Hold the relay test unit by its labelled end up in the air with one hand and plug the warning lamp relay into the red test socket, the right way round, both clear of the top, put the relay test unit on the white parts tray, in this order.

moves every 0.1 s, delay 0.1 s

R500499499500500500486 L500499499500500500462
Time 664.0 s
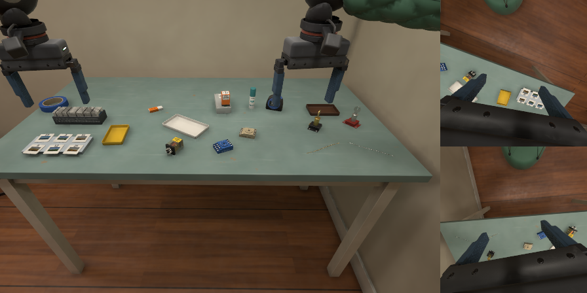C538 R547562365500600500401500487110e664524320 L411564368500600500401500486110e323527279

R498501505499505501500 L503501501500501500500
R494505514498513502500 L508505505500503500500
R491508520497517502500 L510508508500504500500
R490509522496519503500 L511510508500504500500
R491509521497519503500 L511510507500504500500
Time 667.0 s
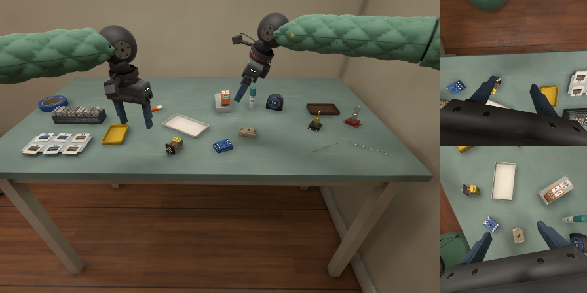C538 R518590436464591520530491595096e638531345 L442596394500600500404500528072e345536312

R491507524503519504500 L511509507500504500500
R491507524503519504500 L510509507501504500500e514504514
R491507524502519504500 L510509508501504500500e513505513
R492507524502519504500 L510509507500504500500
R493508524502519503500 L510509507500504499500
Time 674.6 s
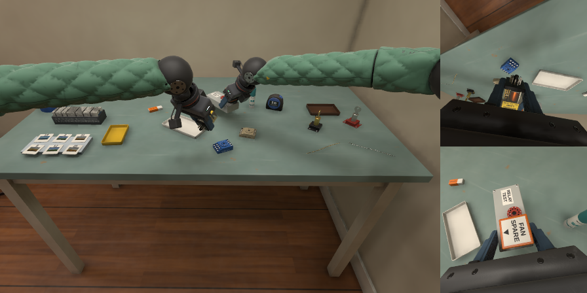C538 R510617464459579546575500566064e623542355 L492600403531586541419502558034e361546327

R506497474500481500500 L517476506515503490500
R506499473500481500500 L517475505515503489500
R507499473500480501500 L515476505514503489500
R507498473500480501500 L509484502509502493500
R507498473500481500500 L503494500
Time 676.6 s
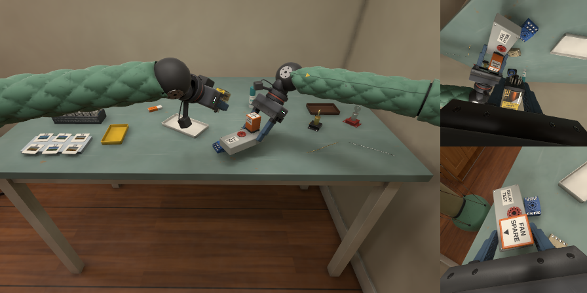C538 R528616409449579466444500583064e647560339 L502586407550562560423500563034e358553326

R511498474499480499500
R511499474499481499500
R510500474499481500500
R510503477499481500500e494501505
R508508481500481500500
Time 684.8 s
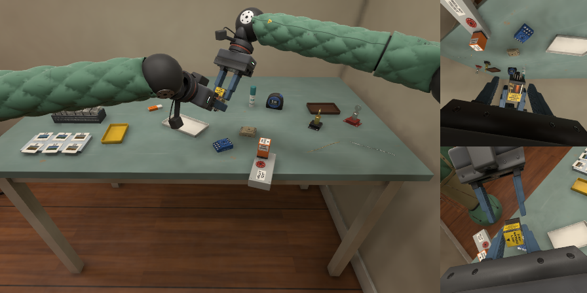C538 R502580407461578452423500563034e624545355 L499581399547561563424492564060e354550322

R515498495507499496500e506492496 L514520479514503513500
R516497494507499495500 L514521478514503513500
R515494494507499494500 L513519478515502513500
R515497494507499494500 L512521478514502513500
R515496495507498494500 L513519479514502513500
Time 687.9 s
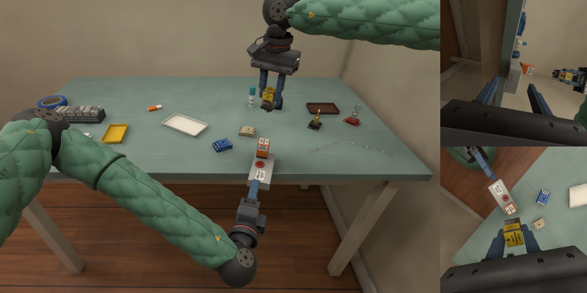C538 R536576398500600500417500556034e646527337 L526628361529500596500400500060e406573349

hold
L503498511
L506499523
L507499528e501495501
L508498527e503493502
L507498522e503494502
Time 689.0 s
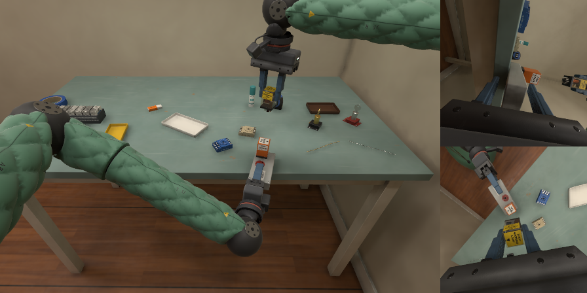C538 R536576398500600500417500556034e646527337 L531628377529500596500400500060e407569349

L499499499500500500460
L499499499500500500460
L499498499500500500460
L499498499501500500463
hold
hold
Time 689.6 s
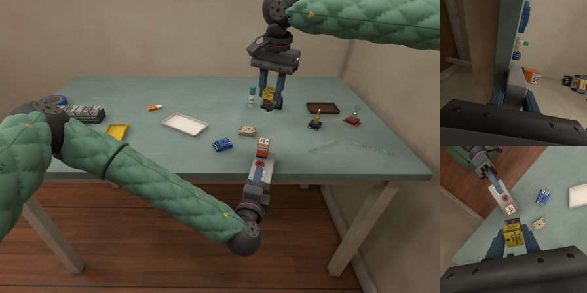C538 R536576398500600500417500556034e646527337 L531628377529500596500400500030e407569349

hold
L500498499500500500500
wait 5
L500498499
hold
hold
hold
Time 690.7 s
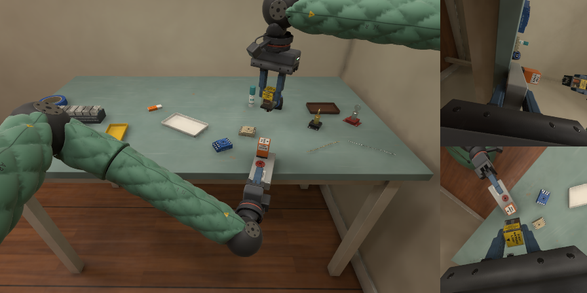C538 R536576398500600500417500556034e646527337 L531628377529500596500400500030e407569349

L500490500500501500500
L500481502500502500500
L501476509501505500500e490480499
L502477516501509499500e486473498
L503476523501513499500e483469496
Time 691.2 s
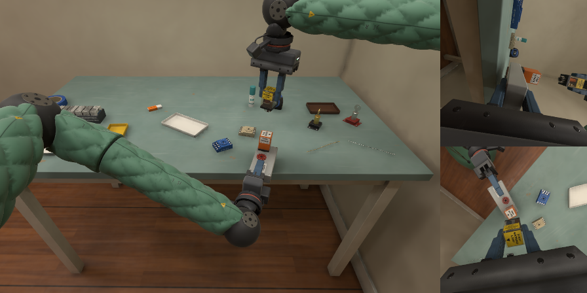C538 R536576398500600500417500556034e646527337 L532622380534501594500400501030e405565349

L503476525501514500500e480471495
L503477524501514500500e483473494
R499499499 L502477521501512499500
R500509498 L501479513500508499500
R499515499 L501478506
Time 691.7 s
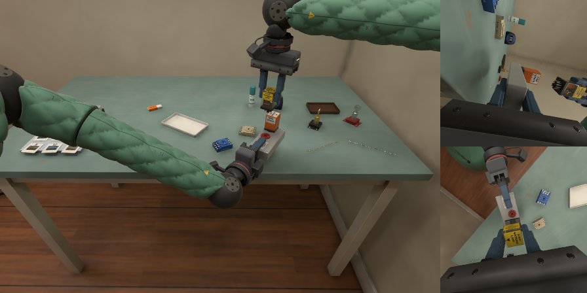C538 R536577398500600500417500556034e646527337 L534610393555500584500400500030e396548346

R499520499 L500482501501501500500e499490499
R500519499500501499500 L500483500e499492499
R499511499 L499488499e501495500
R498504498 L499494499e501501501
L499496499
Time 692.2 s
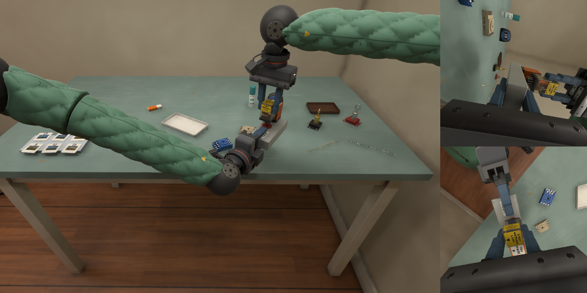C538 R536587398500600499418501557034e646531337 L534604394556500583501400500030e393542345

hold
hold
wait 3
R500497499
hold
hold
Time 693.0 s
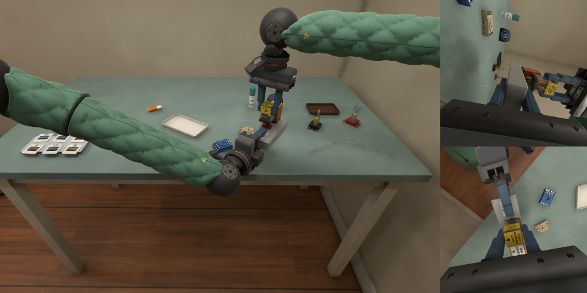C538 R536587398500600499418501557034e647531337 L534604394556500583500400500030e393542345

hold
R501500499501499501500
R503501500
R503501500500499501500
hold
hold
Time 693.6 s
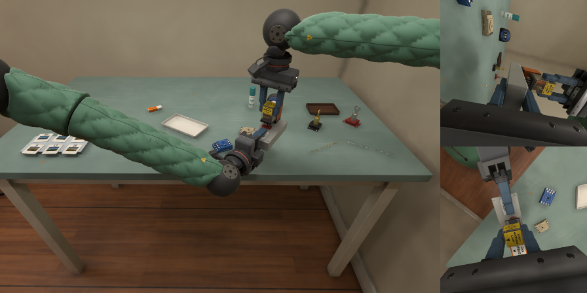C538 R538588399499600500417499556034e648532336 L534604394556500583500400500030e393542345

hold
R499499500
R499500500501501499500
R499501499
R499501498
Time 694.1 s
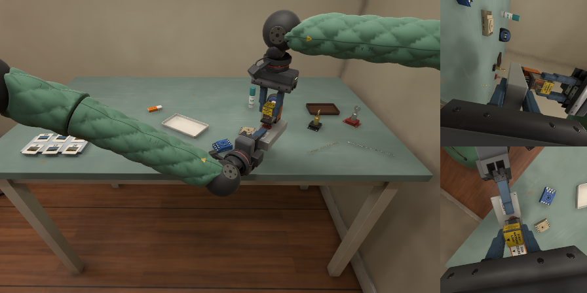C538 R538589399500600501418499557034e648533337 L534604394556500583500400500030e393542345

R499502499
R499503499 L499497499501500499500
R499505499 L500495499
R499507498 L500493499503500498500
R499509498 L500491499504500497500
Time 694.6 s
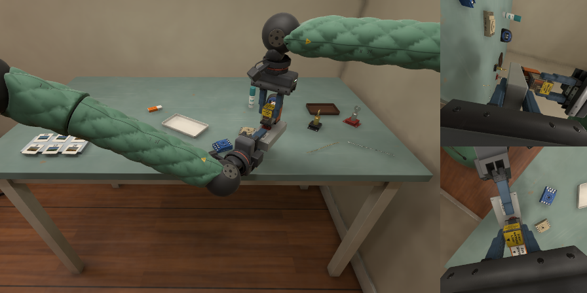C538 R537590399500600501418499557034e648533337 L534605394556502583501400502030e393542345

R499512498 L500489499505500496500
R499514499 L500486499507500496500
R499516499 L501485500508501495500
R499517498 L501484500
R499519498 L501483500
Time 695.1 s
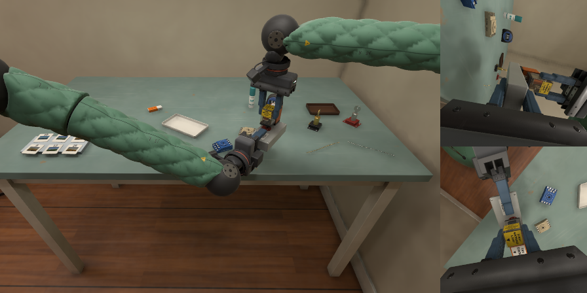C538 R537591399500600501418499557034e648534337 L534605394556503583501400503031e393542345

R499519498 L501483500509500494500
R499518497
hold
hold
R499509497 L501489500506500496500
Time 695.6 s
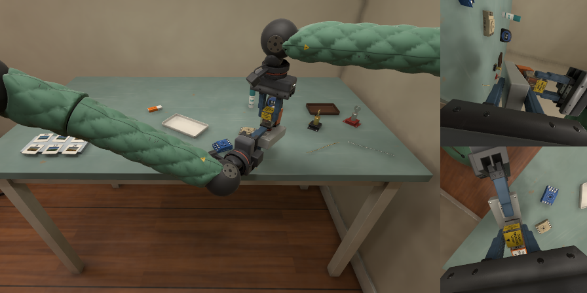C538 R537593399500600502418499557034e648534337 L534604394556502583500400502038e393542345

R499505497 L501492500505500497500
R499503498 L500495500504501498500
R499501498 L500498500502500499500e502506501
R499500497e496502503 L500499499502500499500e505504502
R500501498 Le503506502
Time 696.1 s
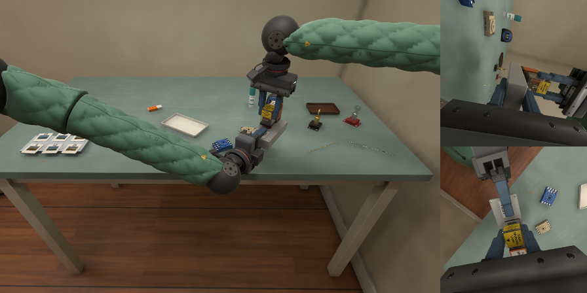C538 R537591399500600501418499557034e648534337 L534603394556503583501400503030e393540345

R499500499
R499503499 L498497498503500498500
L499497499
hold
hold
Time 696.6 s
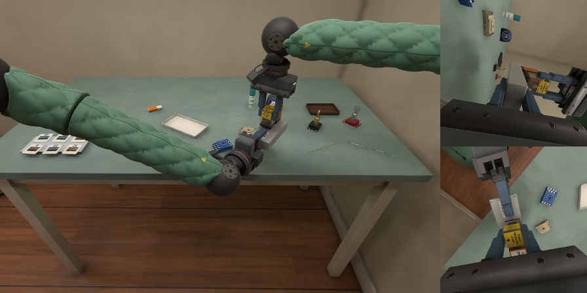C538 R537592399499600501418499557034e648533337 L534605394557501582501400501030e394542345

hold
R500502499498500501500 L499494498503500498500
R500501500496499502500 L499493498
R500503500 L499492499504500498500
R500506500 L500492499504500497500
R500509499 L500491499505500497500
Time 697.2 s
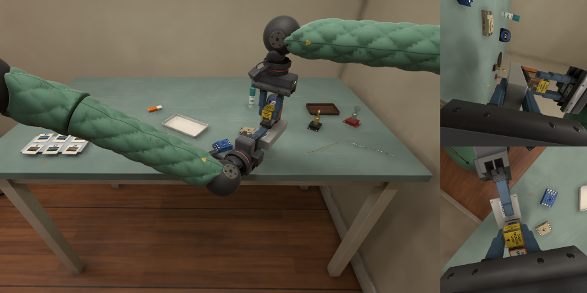C538 R537592399497600497417500556034e648534337 L534604394556501583501400501030e394542345

R500511499 L500489499505501496500
R500512499 L500488499506501496500
R500513498500500500500 L500487499
R500514498 L500486499507500496500
R500515499
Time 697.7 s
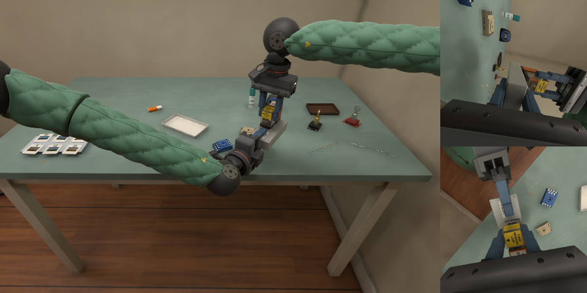C538 R537593399497600497417499556034e648535337 L534605394556501583500400501030e393543345

hold
hold
R500513498
hold
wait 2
R500510499 L500491499505501496500
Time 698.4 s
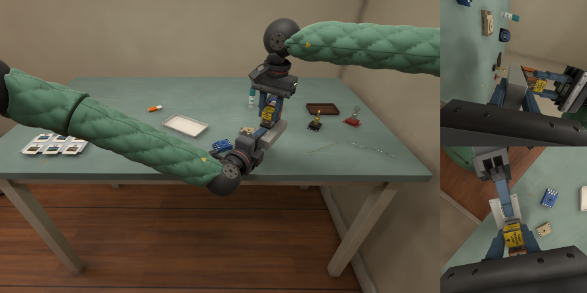C538 R537593399497600497417499556034e648535337 L534604394556501583500400501030e393542345

R500506498 L500494499504501497500
R500503498 L499497498503500498500e503505502
R500501498 L499500498501500499500e504503502
R500499499 L499501498500500500500e502505501
R499499499
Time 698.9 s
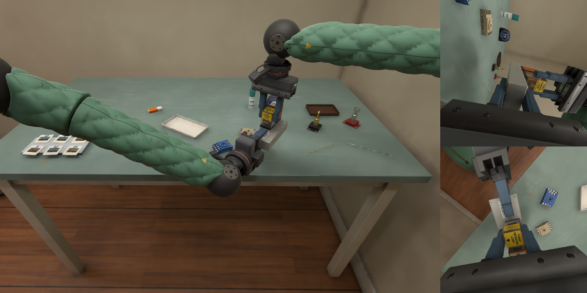C538 R538594399497600497417499556034e648535337 L535605394556501583500400501030e394542345

R499498499
R499498499
L499499498501500499500
R500498499
hold
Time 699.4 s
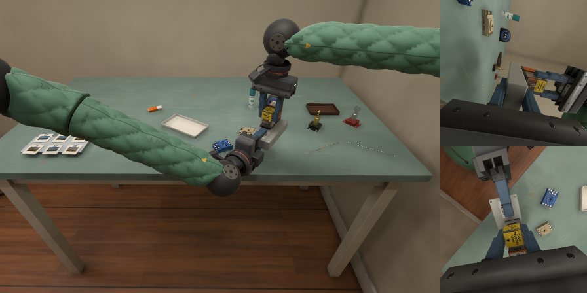C538 R538593399497600497417499556034e648535337 L534604394556501583500400501030e394542345

hold
R499498499500500500540
R499498499500500500540
R499498499500500500540
R500498499500500500540
R499498499500500500528 L499497499
hold
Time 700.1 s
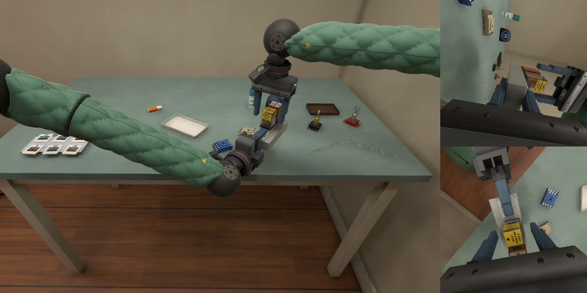C538 R538593399497600497417499556075e648535337 L534605394556500583500400501030e394542345

hold
hold
R502501500498500501500
R507506503494500504500
R510510506491500507500
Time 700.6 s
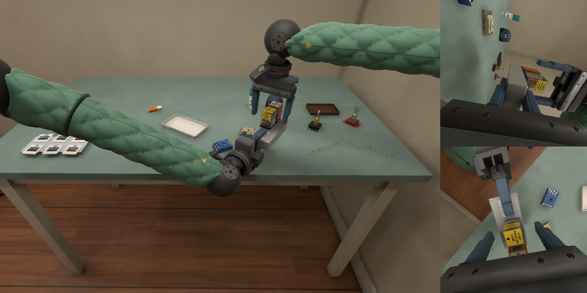C538 R539594400496600494417500556086e648536337 L534604394556500583500400501030e394542345

R510511506490499507500
R507510504492499505500
R504511502495500504500
R501511500497500502500e498508503
R499512498e495506505
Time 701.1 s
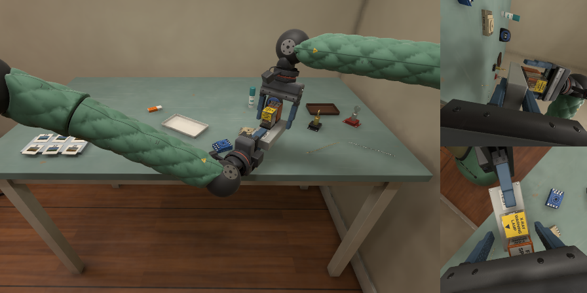C538 R543601403485597480417499556086e650542336 L534604394556501583500400501030e393542345

R498509498
R499504498
hold
hold
hold
R499498499500500500460
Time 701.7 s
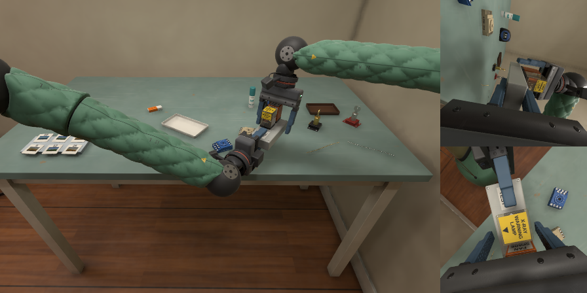C538 R543604402486597480417499556086e650543336 L534604394556500583500400501030e393542345

R499498499500500500460
R499498499500500500460
R499498499500500500460
R500498498500500500460
R499498498501500500490
R499498499500500500490
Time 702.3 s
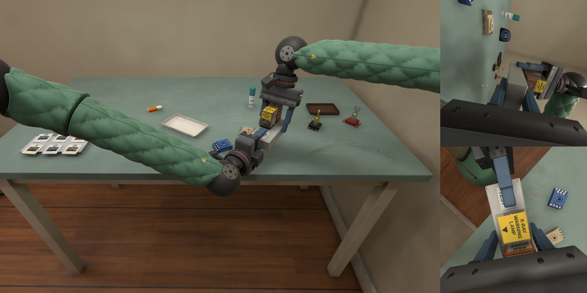C538 R543604402485597479417499556064e650543336 L534604394556501583500400501030e393542345

R499499499500500500490 L499498499501500499500
hold
L499497499
hold
hold
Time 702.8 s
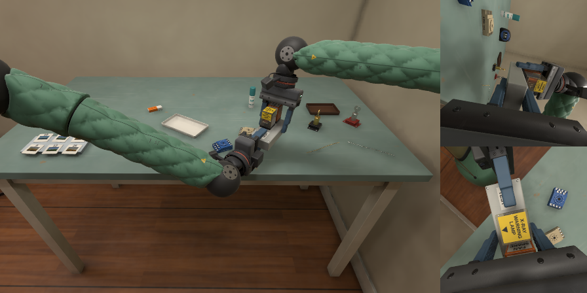C538 R542604403485597480417499556064e651543336 L534604394557500583500400500030e393542345

hold
L499498499500500500530
hold
hold
hold
hold
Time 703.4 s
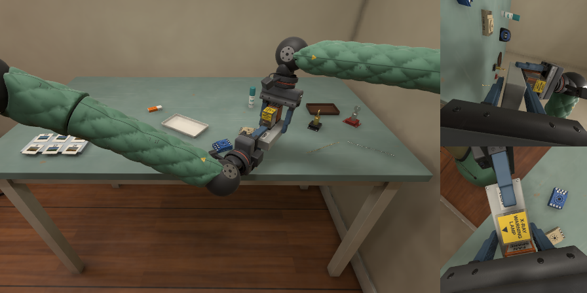C538 R543605402485597480417499556064e651544336 L534604394557501582500400501053e393542345

hold
R502496503 L494498491
R508497512 L485498478e487503495
R505497517500503500500 L479499470e482504493
R495498517500508500500 L477501470e482503493
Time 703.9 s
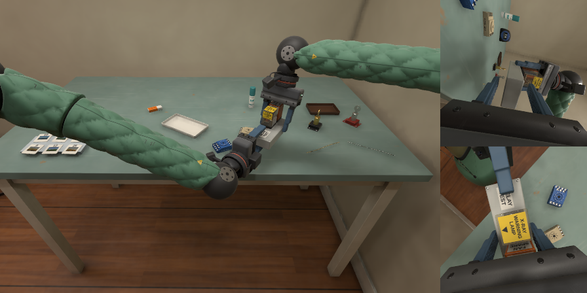C538 R544604405485597480417499556064e650544336 L531604390557500582500400500060e390542344

R483499516500512500500 L478501474
R474501514500515500500 L479504479
R470501513500517500500 L481506484e485509493
R469500513500518500500 L482505486e486507493
R468500513501518500500 L487504488e490506495
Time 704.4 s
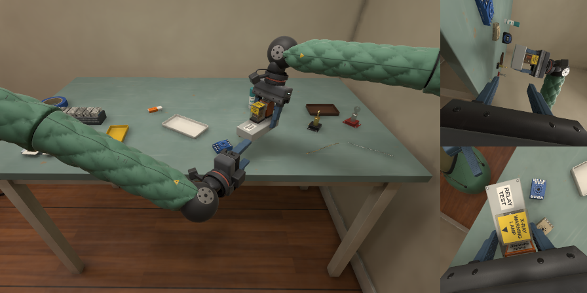C538 R535606414481597483432500574064e643544342 L520607377556501583500400500060e380544339

R468499513501518500500 L493501493
R469500513500518500500 L498499497
R468501514500518500500e471499518
R468501513500518500500 L499499499
R469499512501517500500
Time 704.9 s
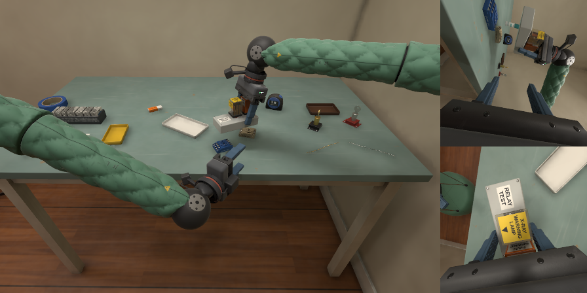C538 R519607422477597490461500592064e631542350 L517608374557500582500400500060e377545338

R469499513501518501500
R468499513500518501500
R469500513500518500500
R469500514501518500500
R469500514501518500500e467500514
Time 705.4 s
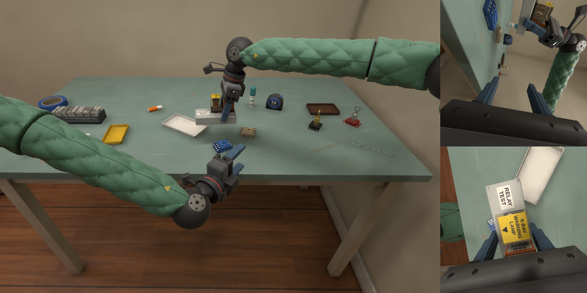C538 R502609430476597498494501600064e618541357 L517608374557500582500400500060e378545338

R469500513500518500500e464498514
R468500513500518500500
R470500513501517500500
R471501512501517500500
R472503512501517500500
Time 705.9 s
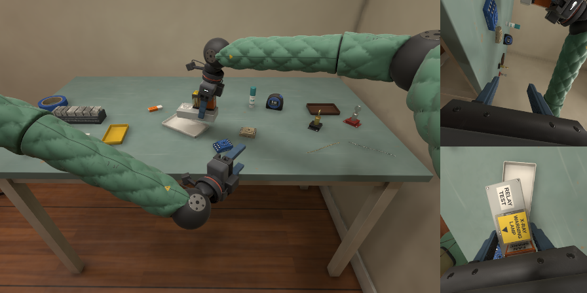C538 R486611438477597506527501596064e603539363 L517608374557500582500400500060e378545338

R473507511501516500500
R474510511501515500500
R481508508500512500500
R491503503
hold
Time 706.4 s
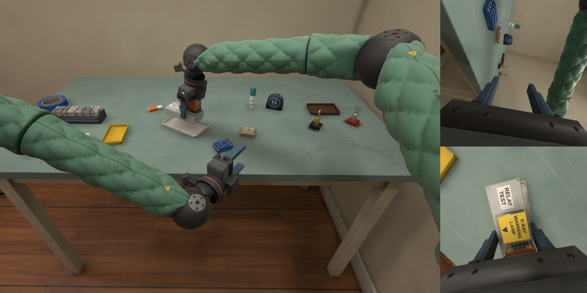C538 R472616444480597512553500585064e588539367 L517608374557500582500400500060e378545337

hold
R501497499501500500500
hold
hold
R500497499
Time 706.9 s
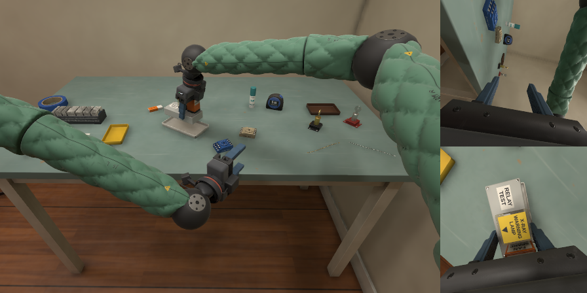C538 R472616444480597513554500584064e587540367 L517608374557500582500400500060e378545338

hold
R501496499 L501499499
L501499499
hold
hold
R501506499
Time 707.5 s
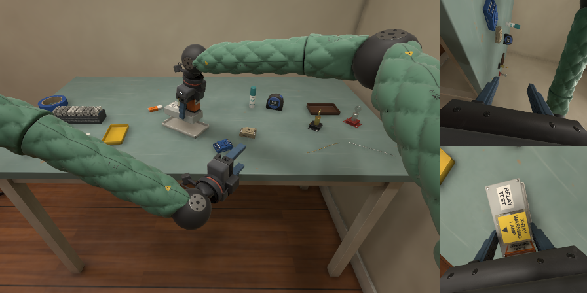C538 R472616444480597513554500584064e587539367 L517608374557500582500400500060e378545338

R501515500
R501519500
R500515500
R500512500
R500509499501499501500
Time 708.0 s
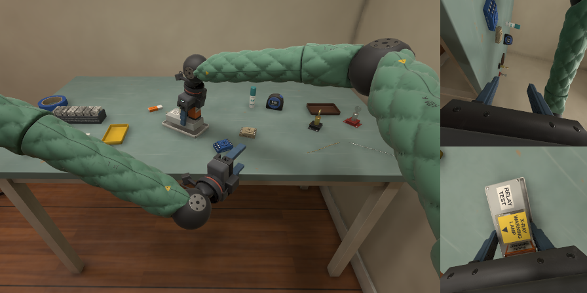C538 R472624445480597513554500584064e586544367 L517608374557500582500400500060e378545337

R500507498
R501505499
hold
hold
R500499499
L501499499
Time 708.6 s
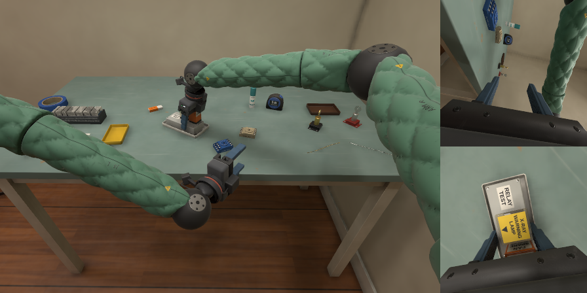C538 R472628445479597514553499585064e587546368 L517608374557500582500400500060e378545338

hold
hold
R500500499
R500501499e491504502
Re491504502
hold
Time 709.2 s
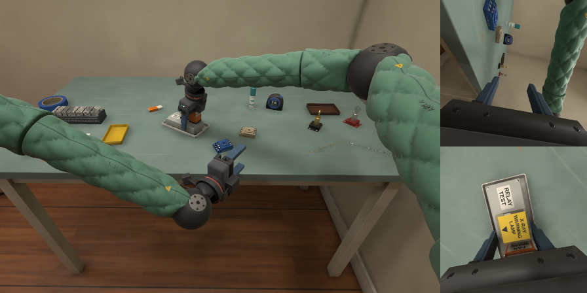C538 R472628445479597514553499585064e586546368 L518608374557500582500400500060e378545338

hold
R500501499500500500520
hold
hold
hold
hold
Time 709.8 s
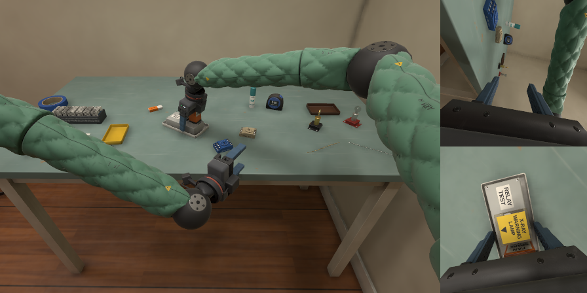C538 R472629445479597514553499585084e586545368 L518608375557500582500400500060e378545338

hold
R500490498
R501477498
R503465497
R504459496
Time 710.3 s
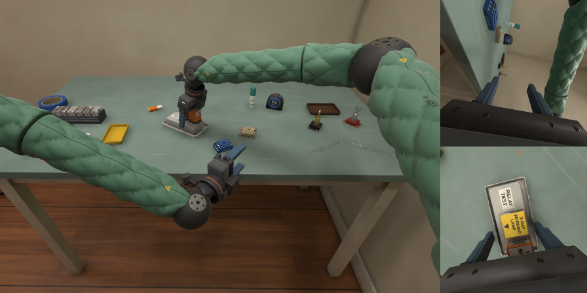C538 R473623445479597514553499585084e587543367 L518608374557500582500400500060e378545338

R505453496
R505449497
R505447496
R504446496
R504457496
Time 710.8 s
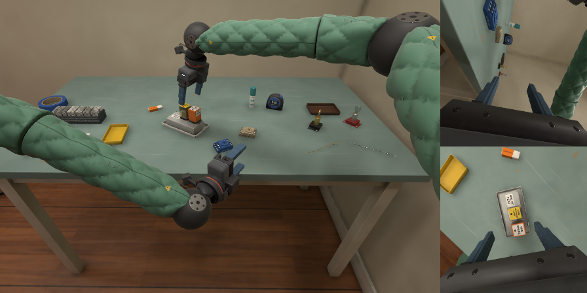C538 R475597443479597514553499585084e591532365 L518608374557500582500400500060e378545338

R502478497
Re491502503
hold
hold
hold
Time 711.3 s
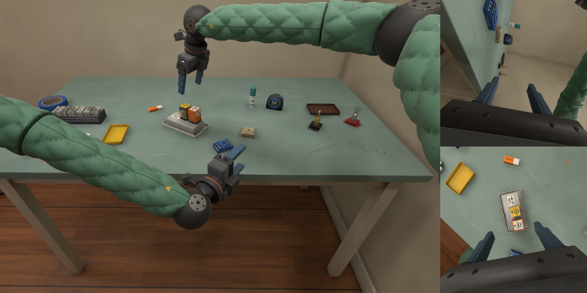C538 R476589443479597514553499585084e592526364 L518608374557500582500400500060e378545338

hold
hold
hold
hold
hold
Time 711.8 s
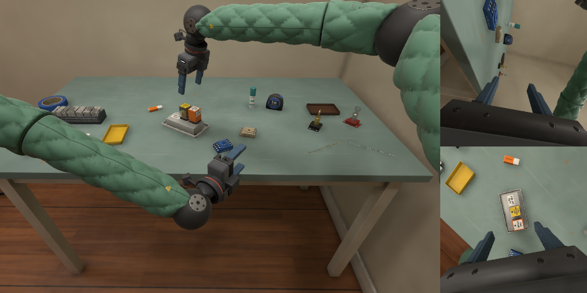C538 R476589443479597514553499585084e592526364 L518608374557500582500400500060e378545338

hold
hold
hold
hold
hold
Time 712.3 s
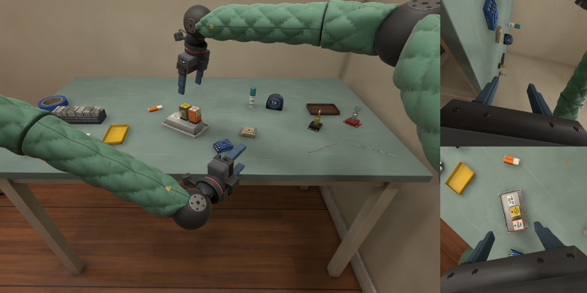C538 R476589443479597514553499585084e592526364 L518608374557500582500400500060e378545338

done
